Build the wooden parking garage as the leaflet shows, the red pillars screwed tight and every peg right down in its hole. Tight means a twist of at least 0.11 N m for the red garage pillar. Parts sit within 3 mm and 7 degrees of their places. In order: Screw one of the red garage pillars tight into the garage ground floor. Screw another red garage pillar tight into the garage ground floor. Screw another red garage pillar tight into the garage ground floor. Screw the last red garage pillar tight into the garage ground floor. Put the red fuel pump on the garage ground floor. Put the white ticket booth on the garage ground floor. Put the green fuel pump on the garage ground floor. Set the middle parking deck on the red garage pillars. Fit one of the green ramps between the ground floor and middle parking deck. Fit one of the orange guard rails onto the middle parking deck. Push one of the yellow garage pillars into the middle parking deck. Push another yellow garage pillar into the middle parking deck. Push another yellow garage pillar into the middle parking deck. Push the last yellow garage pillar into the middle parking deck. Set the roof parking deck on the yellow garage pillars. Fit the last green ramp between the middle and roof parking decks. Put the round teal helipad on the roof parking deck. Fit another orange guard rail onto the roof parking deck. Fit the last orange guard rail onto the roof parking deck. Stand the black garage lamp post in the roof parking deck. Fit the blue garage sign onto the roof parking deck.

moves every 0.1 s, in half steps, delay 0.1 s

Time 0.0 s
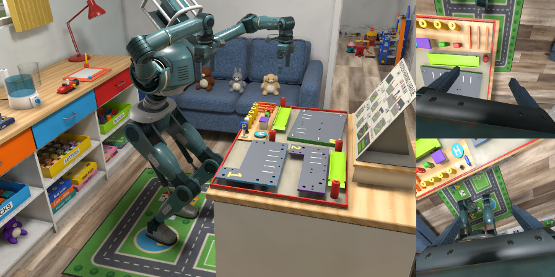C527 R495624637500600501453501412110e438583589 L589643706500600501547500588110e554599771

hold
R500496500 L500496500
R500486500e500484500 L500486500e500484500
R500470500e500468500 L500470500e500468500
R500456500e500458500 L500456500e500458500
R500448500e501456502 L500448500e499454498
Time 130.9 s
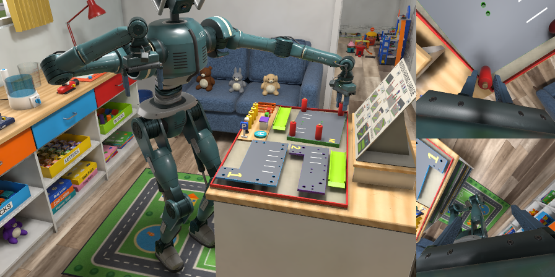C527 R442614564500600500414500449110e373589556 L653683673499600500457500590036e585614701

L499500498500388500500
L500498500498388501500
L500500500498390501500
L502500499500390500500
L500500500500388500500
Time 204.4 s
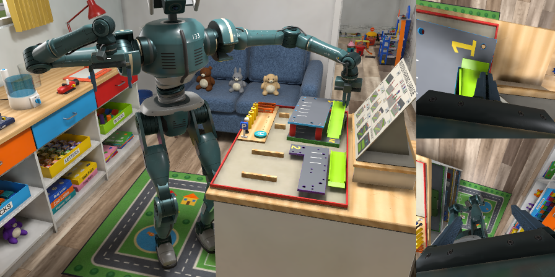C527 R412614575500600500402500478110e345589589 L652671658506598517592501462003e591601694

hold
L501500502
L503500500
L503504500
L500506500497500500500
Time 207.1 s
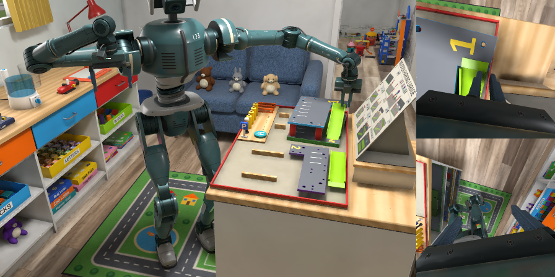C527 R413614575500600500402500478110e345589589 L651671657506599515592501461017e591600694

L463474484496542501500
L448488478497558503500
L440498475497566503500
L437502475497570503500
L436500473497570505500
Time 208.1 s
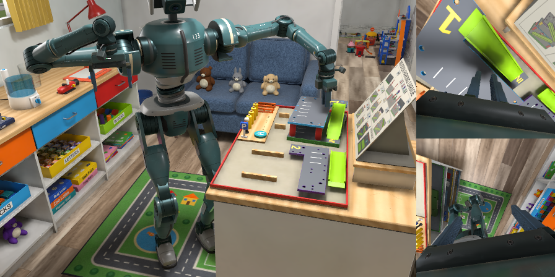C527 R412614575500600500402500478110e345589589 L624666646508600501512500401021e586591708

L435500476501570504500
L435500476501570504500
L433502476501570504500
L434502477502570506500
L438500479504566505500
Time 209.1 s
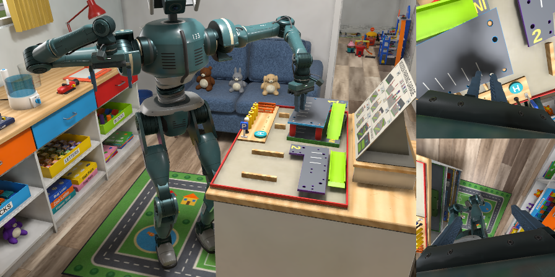C527 R412614575500600500402500478110e345589589 L594666634500600500415500447021e586591707

hold
hold
B500499502
B502497510
B504493522
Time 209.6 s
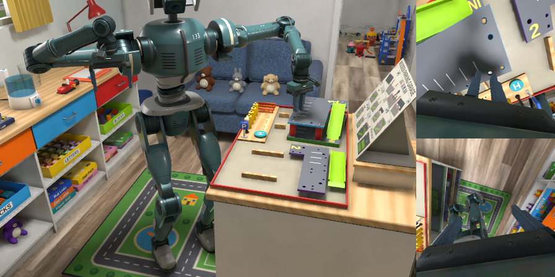C527 R413614575500600500402500478110e345589588 L593666634500600500413500450021e586592706

B506489535
B508486546
B511483556
B512480564
B513478570
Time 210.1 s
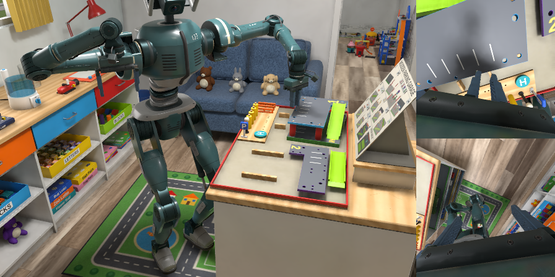C527 R423614562500600500407500463110e352589568 L591666649500600500422500437021e575592718

B514477575
B516476579
B516475580
B515476578
B514477574
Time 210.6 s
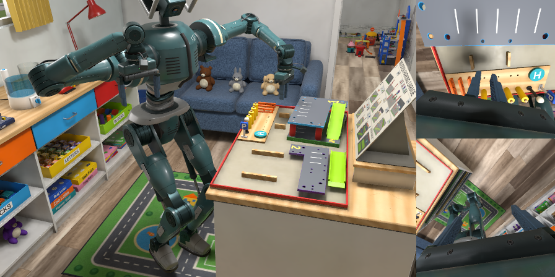C527 R445614542500600500421500438110e374589529 L581666673500600500443500418021e548592735

B513479569
B512481562
B510484553
B508487543
B505490532
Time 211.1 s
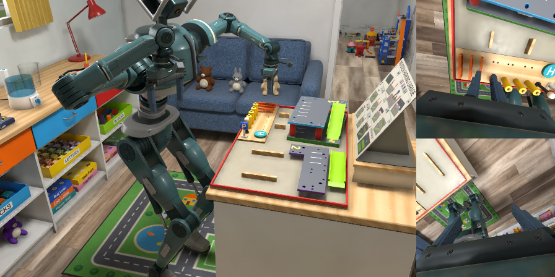C527 R466614532500600500438500422110e403589501 L569666691500600500464500407021e521592743

B503494519
hold
hold
hold
hold
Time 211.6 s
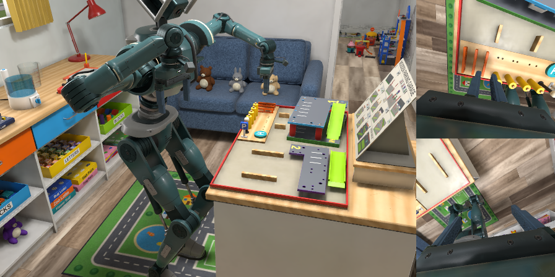C527 R471614531500600500441500419110e411589496 L566666694500600500468500405021e513592744

hold
L498516501
L496532501
L494550502
L494560502500498500500
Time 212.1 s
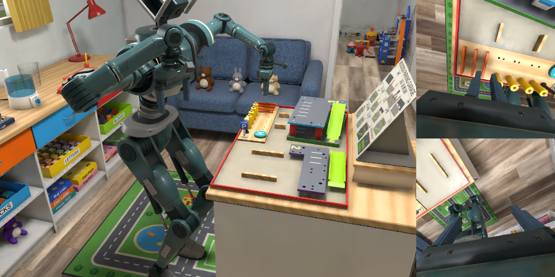C527 R471614531500600500441500419110e411589496 L565671694500600500468500405021e514592744

L496554501
L498538501
L500520503
L500506500
hold
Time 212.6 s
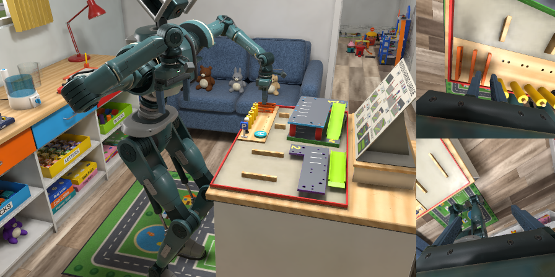C527 R471614530500600500441500419110e411589496 L565681695500600500469500405021e516595743

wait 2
L499512498
L499526498
L499538498
L499544498
L499538498
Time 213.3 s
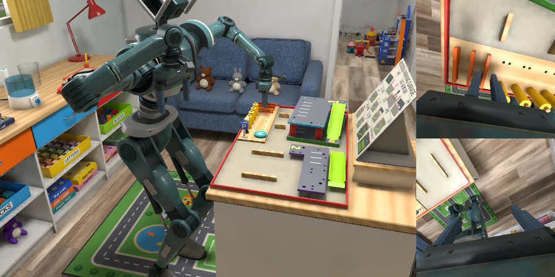C527 R471614530500600500441500419110e411589496 L565686695500600500469500405021e518596742

L500528500
L501514502
L500506500
hold
L498500501500500500479
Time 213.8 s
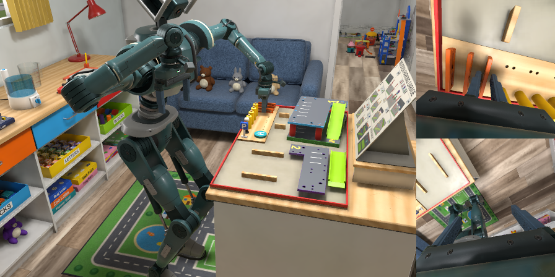C527 R471614530500600500441500419110e411589496 L565692695500600500469500405021e520599741

hold
L500500500
hold
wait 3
L499500498500500500500
hold
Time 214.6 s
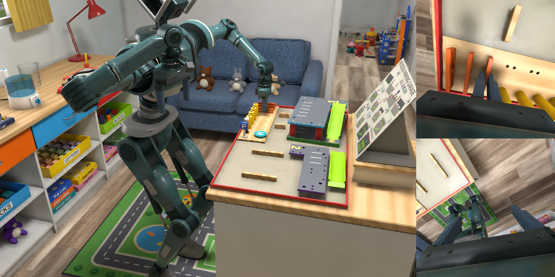C527 R471614531500600500441500419110e411589496 L564692695500600500469500405007e520599741

hold
L500484497
L500466497
L503444495500496500500
L511430491500486500500
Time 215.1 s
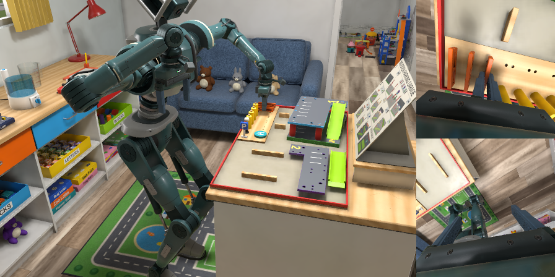C527 R471614531500600500441500419110e411589496 L564689694500600500469500405007e519598742

L524430475500468500500
L536440459500452500500
L546458449500440503500
L550472445498432501500
L552480441500430500500
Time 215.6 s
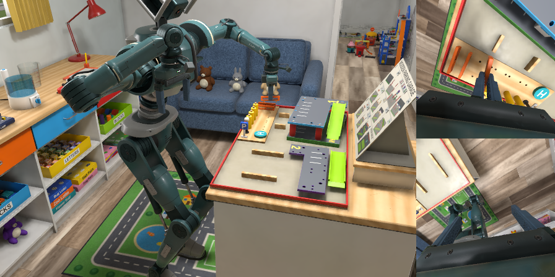C527 R471614530500600500441500419110e411589496 L572673686500600500501500400007e522599740

L552480441500430500500
L552482441500428500500e555528451
L552482441500428500500
L552480441500430500500
L551482442500432500500
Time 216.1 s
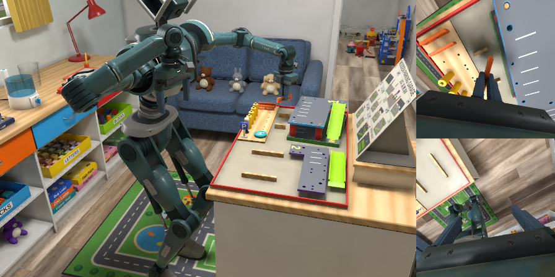C527 R471614531500600500441500419110e411589496 L586668671500600500562500421007e537608728

L546484449500438500500
L538490458500448500500
L525506474499468498500
L511520488499486498500
L503518497
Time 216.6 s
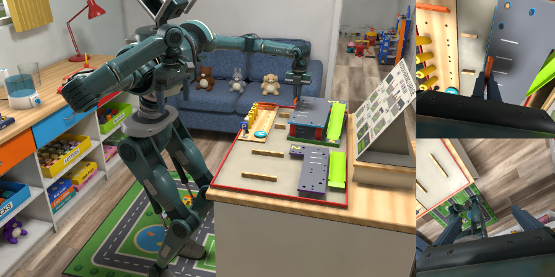C527 R471614530500600500441500419110e411589496 L596665659500600500592500460007e547613715

L500508500500498500500
hold
hold
hold
L501506502
L500512503502502499500
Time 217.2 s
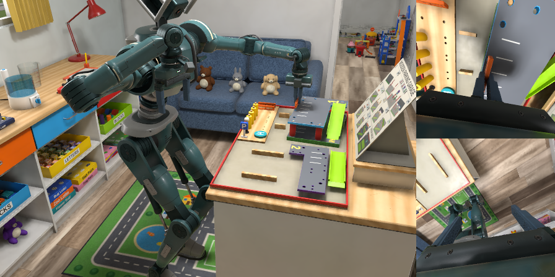C527 R471614530500600500441500419110e411589496 L597668658500600500593500462007e547614714

L500518503
L500518500500500500500
L500520500
L500520500
L500516500
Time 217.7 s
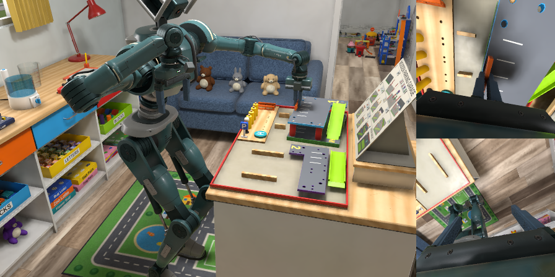C527 R471614530500600500441500419110e411589496 L597672659500600500593500462007e546615714

L500512500
L500510500
L500508500
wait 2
L500502500500500500514
hold
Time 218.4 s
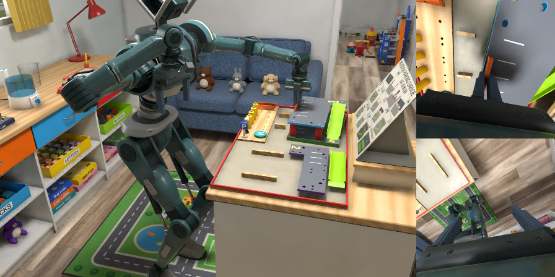C527 R470614530500600500441500419110e411589496 L597672659500600500593500462007e546615714

L500488500
L497468500
L485452504500504500500
L468452511500506500517
L439468520500510500500
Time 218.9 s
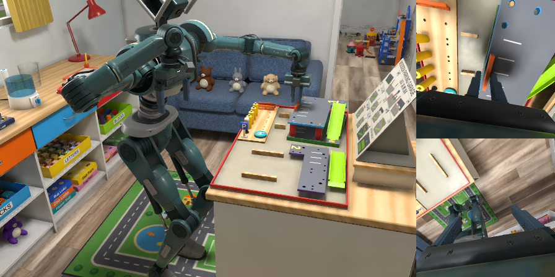C527 R471614530500600500441500419110e411589496 L593664660500600500592500460030e545612717

L414492528500514500500
L398508533500518500500
L390514534498518501500
L387516537500518503500
L390516534501518502500
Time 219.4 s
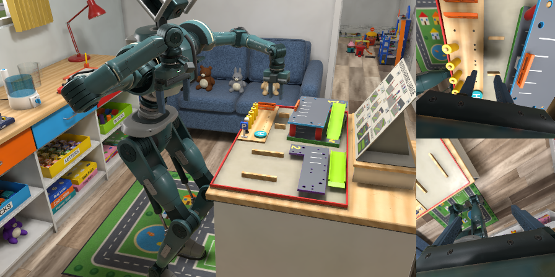C527 R471614530500600500441500419110e411589496 L567665668500600500585500447038e531605734

L401514531500518500500
L417514525498514501500
L444518518500508503500
L472522510501504502500
L491516505
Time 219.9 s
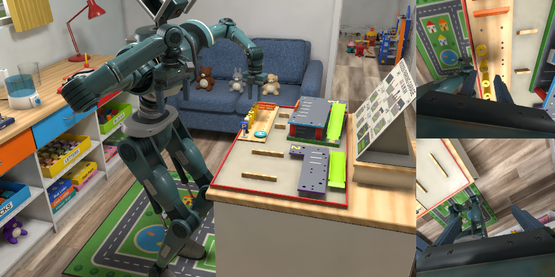C527 R470614531500600500441500419110e411589496 L549669674500600500579500438038e521598741

hold
hold
L502518499
L503538497498502501500
L502552499
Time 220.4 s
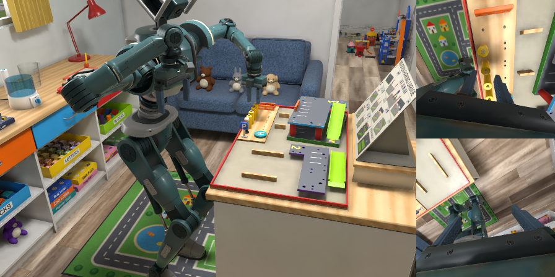C527 R470614530500600500441500419110e411589496 L549673674500600500578500438038e520598741

L501556502
L500552500
L500542500
L500522500
hold
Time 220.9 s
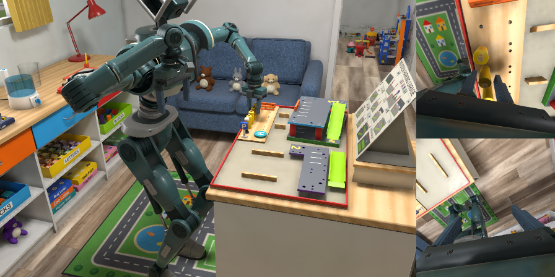C527 R471614530500600500441500419110e411589496 L549685674499600500578500437038e523603739

L500500500
L500500500500498500462
hold
L500500500500500500500
hold
hold
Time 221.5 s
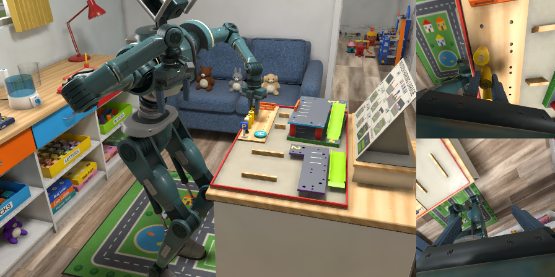C527 R471614530500600500441500419110e411589496 L549686674499600500578500438023e523603739

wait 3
L500486500
L503470497
L516458484
L531456469
L550458450
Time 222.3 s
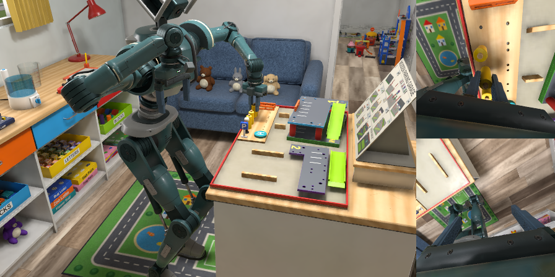C527 R470614531500600500441500419110e411589496 L550680673500600500578500438023e523602739

L563460435e560540450
L570460428e566536439
L572460427
L570462428
L572462427
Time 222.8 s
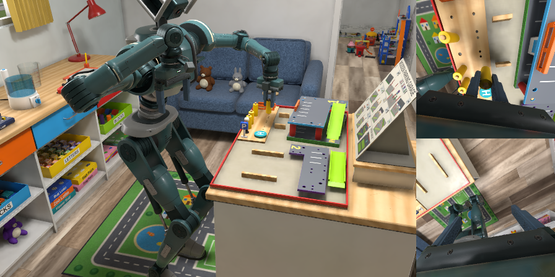C527 R471614530500600500441500419110e411589496 L568669655499600500578501438023e541613722

L572460427
L569462429
L560468437
L549478449
L531498469
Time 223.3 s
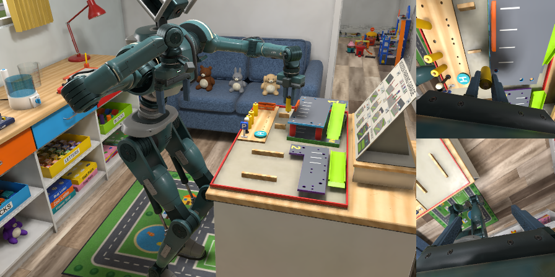C527 R471614530500600500441500419110e411589496 L584660638499600500578501438023e552615705

L515516487
L506516498
hold
hold
hold
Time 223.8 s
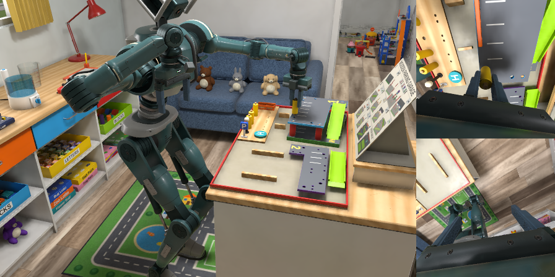C527 R471614530500600500441500419110e411589496 L589661634499600500578500438023e554615699

L499504498
L499510498
L499514498
L500518500
L500520500
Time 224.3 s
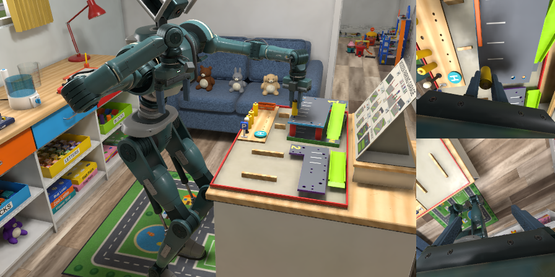C527 R471614530500600500441500419110e411589496 L589663633499600500578500438023e554616699

L500522500
L500518500499498498500
L500512500
L500510500500500500500
L500508500
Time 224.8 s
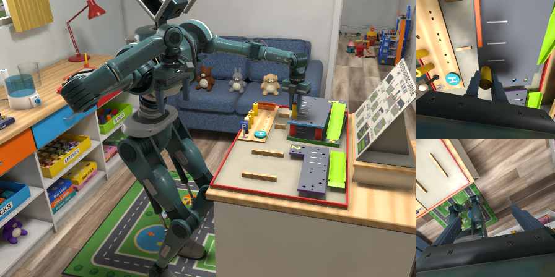C527 R470614531500600500441500419110e411589496 L589666634500600499579500438023e553617699

hold
hold
L500502500500500500514
L500500500
L500486500
L498464501
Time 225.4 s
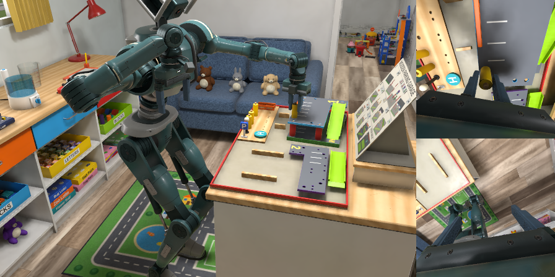C527 R471614530500600500441500419110e411589496 L589666634500600500578500438034e553617699

L488442505500502500500
L474434509500506500500
L441460520500512500500
L410498533500518500500
L394528539500522500500
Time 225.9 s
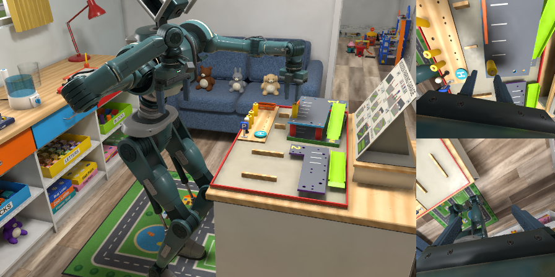C527 R471614530500600500441500419110e411589496 L582654636500600500576500435037e553613703

L391538541500522500500
L390542540501524502500
L390542540501524502500
L399540535501520502500
L415536529501516502500
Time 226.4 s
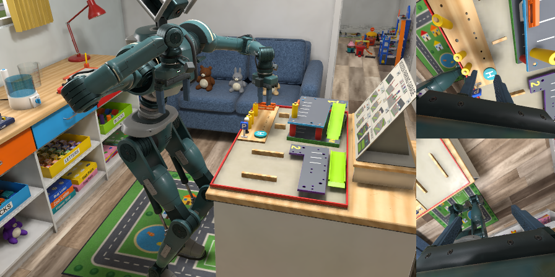C527 R471614530500600500441500419110e411589496 L554663646501600500560499420037e542614720

L444532521501512502500
L471528512
L490518503498502501500
hold
hold
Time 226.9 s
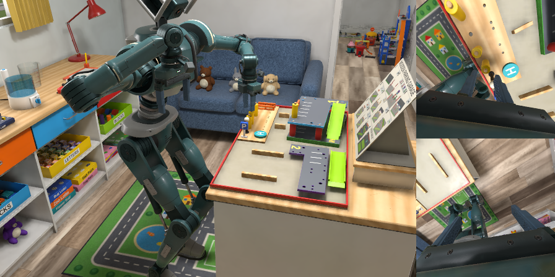C527 R471614530500600500441500419110e411589496 L541670651500600500553500415037e537615726

hold
L503516500
L503536500502502499500
L501552502
L502558499500500500500
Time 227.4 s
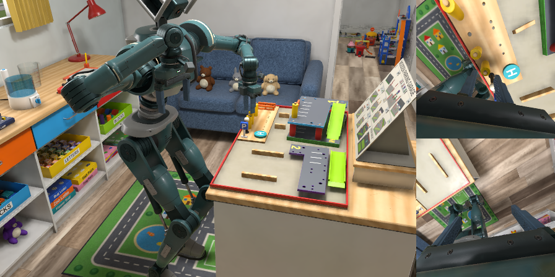C527 R471614530500600500441500419110e411589496 L541674651500600500553500415037e537616725

L500552500
L500540500e500506497
L500522500
hold
hold
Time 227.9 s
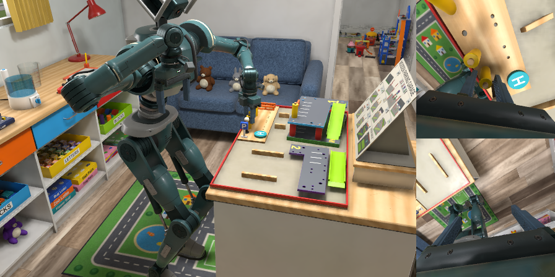C527 R471614530500600500441500419110e411589496 L541686651500600500553500415037e537619725

L500500500500500500462
hold
hold
hold
hold
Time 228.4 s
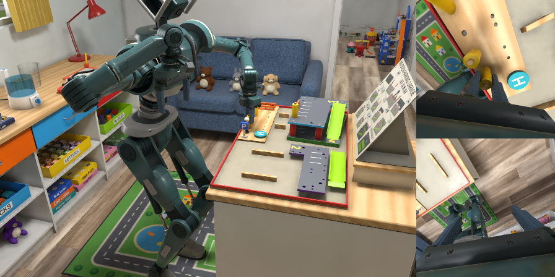C527 R471614530500600500441500419110e411589496 L541686651500600500553500415023e536619725

hold
L500482500
L502462499
L507440496
L516426492
L536422480
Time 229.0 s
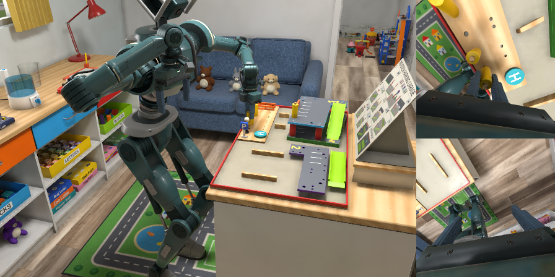C527 R471614530500600500441500419110e411589496 L542678650500600500553500415023e537617725

L557424471
L576432460
L586438454
L594442450
L597444450
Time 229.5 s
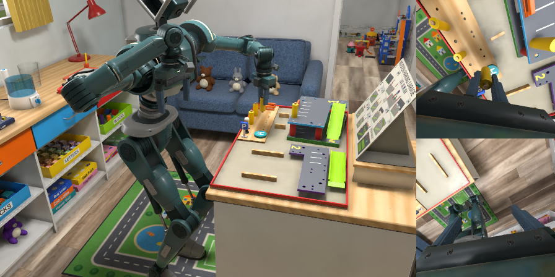C527 R471614530500600500441500419110e411589496 L560658641500600500553500415023e548614712

L595446452e542472431
L595444452e539458434
L594444450e534450432
L595446449e531446425
L598450449e524452420
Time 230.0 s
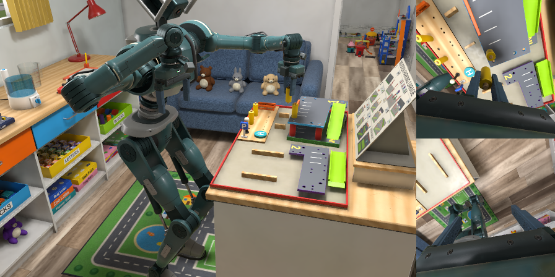C527 R471614530500600500441500419110e411589496 L583644629499600500553501415023e557607697

L594466453e519466414
L571522464e508494438
L546578477e502524465
L524604491
L507598499
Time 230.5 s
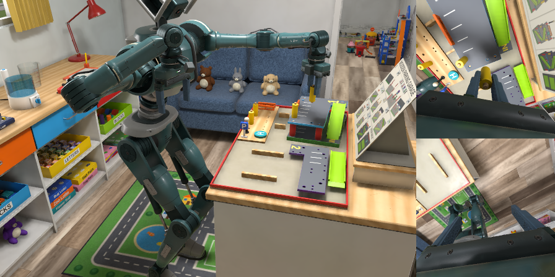C527 R471614530500600500441500419110e411589496 L603644618499600500553501415023e561601678

L501572502
L500546503
L500524500
hold
hold
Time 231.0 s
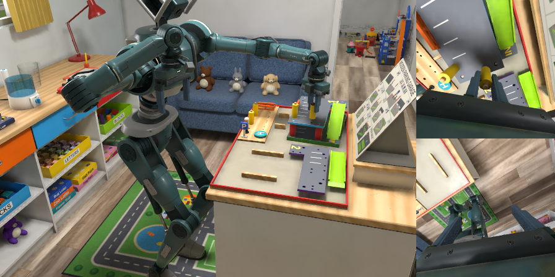C527 R471614530500600500441500419110e411589496 L604661618500600500553500415023e560609679

hold
L498502501
L497504500
L497510500
L499514498
L500518500
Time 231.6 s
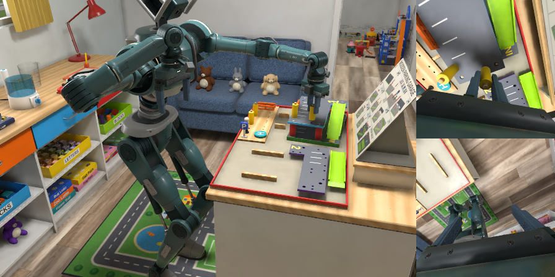C527 R471614530500600500441500419110e411589496 L604663618500600500553500415023e560609679

L500518500
L500518500
L500518500
L500514500
hold
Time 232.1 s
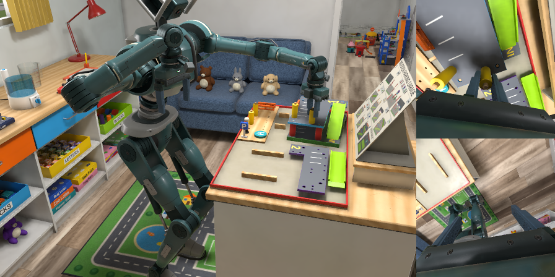C527 R470614531500600500441500419110e411589496 L604666618500600500553500415023e559611678

L501510502
hold
L498508501
hold
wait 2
L500502500500500500514
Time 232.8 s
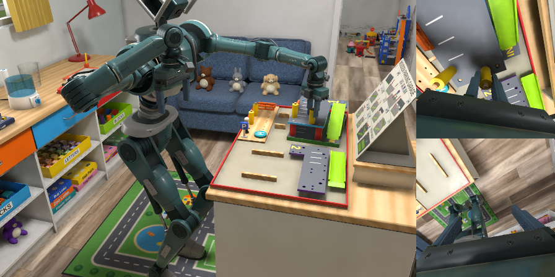C527 R470614530500600500441500419110e411589496 L604666618500600500553500415023e559611678

hold
L501488502500498500500
L500468503
L498444501500500500500
L494430502
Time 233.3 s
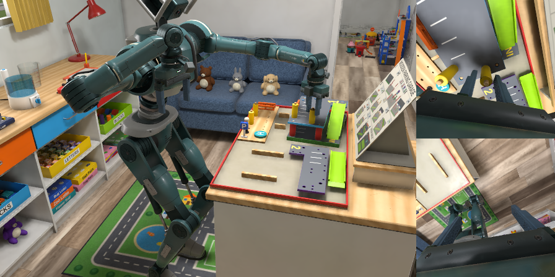C527 R471614530500600500441500419110e411589496 L604662618500600500553500415037e560610679

L479432515500504500500
L459446532500508500500
L437478550500510500500
L419506560501514502500
L413526565501514502500
